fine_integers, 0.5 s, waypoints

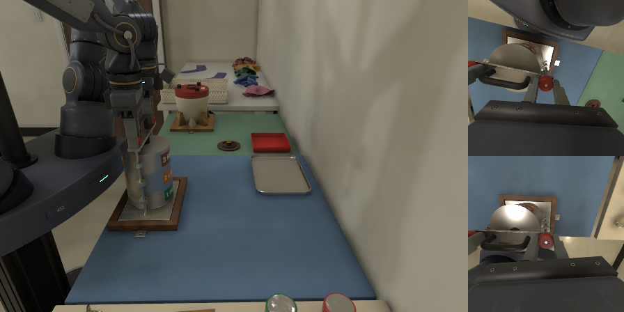R 302 47 229, 0 0 -100, 45 -89 0, 28. L 252 186 231, 0 0 -100, -45 89 0, 29. Base. Camera 704 -469 502, -27 85 -45, 95 31 1
30162,4688,22885,30528,7269,-53,2837,25173,18625,23074,-7282,30545,-18,2889,0,0,0

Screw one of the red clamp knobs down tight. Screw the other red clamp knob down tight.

30107,4775,22864,30511,7366,-72,4339,25123,18581,23171,-7360,30543,-17,4389,-37,-10,-1
